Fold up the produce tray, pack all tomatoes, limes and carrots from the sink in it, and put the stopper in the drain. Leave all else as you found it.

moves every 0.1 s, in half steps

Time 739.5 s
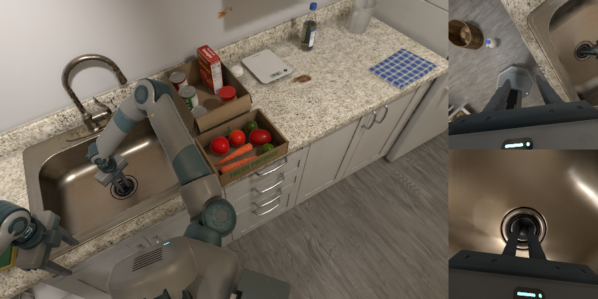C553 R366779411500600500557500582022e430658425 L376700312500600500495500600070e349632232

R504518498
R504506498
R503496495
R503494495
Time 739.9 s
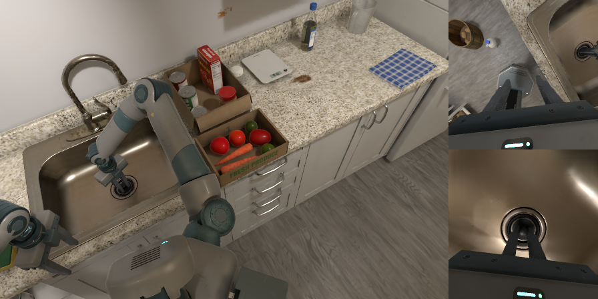C553 R366779411500600500557500582022e430657425 L375700313501600500495500600070e349632232

hold
hold
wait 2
R502496497500500500500
hold
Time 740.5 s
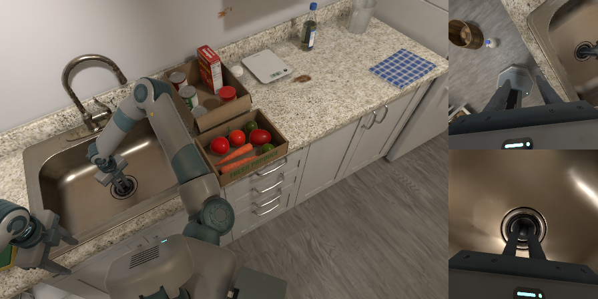C553 R366779411500600500557500582022e430657425 L375700313501600500495500600070e350631231

hold
hold
R502496497500500500516
hold
R501496498
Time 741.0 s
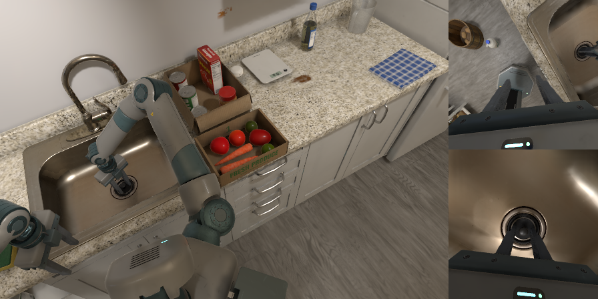C553 R366778411500600500557500582038e431657425 L375700313501600500495500600070e350631231

R501482498
R501462498
R502430497
R502402497500500500513
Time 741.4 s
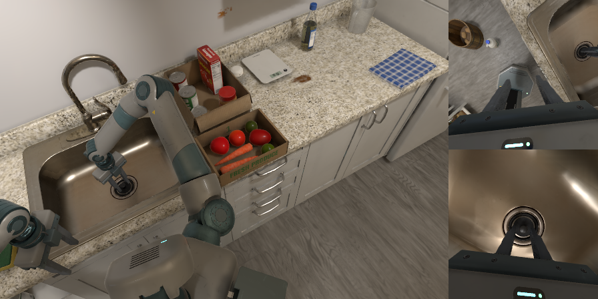C553 R366774411500600500557500582038e433654425 L375700313501600500495500600070e350631231

R502380497
R503370499500500500510
R503364499
R502364497500500500507
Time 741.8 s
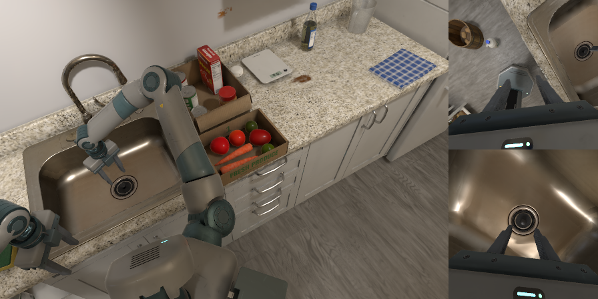C553 R366752411499600500557500582067e440646424 L375700313501600500495500600070e349631231

R507364488e536460488
R513368477499500497503e538472494
R523374460e536472493
R532384444
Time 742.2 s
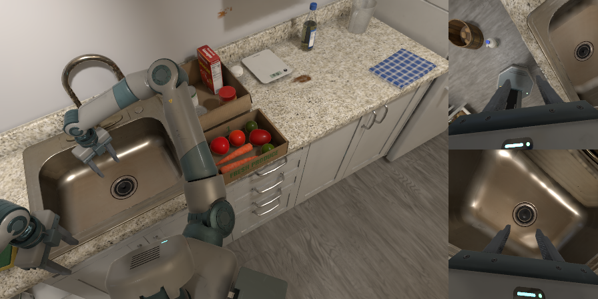C553 R368731407500600500557500582070e448640422 L375700313501600500495500600070e350632231

R540400426
R546414414
R545434417
R538450432
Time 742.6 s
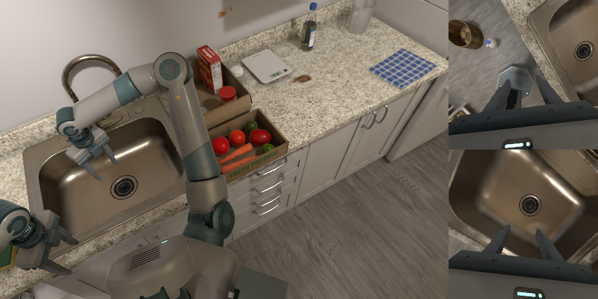C553 R374719396500600500557500582070e454632418 L375700313501600500495500600070e349632231

R525470456
R513484477500500500500
hold
hold
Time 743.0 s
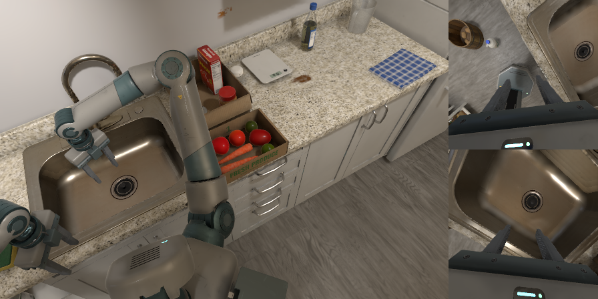C553 R376715391500600500557500582070e456629417 L375700313501600500495500600070e349632232

R502498497
hold
hold
hold
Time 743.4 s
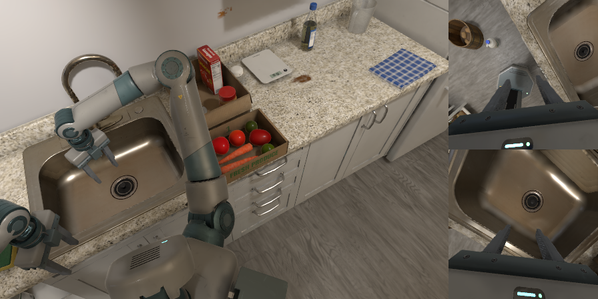C553 R377715391500600500557500582070e456629417 L375700313501600500495500600070e349632232

hold
hold
hold
hold
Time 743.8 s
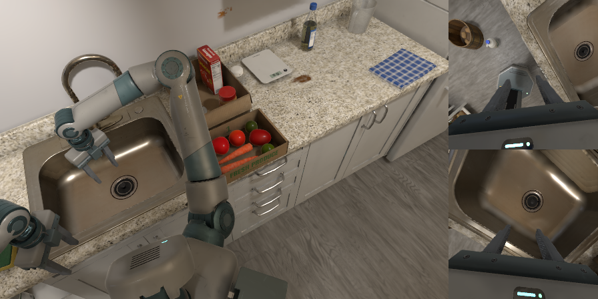C553 R377715391500600500557500582070e456629417 L375700313501600500495500600070e349632232

done
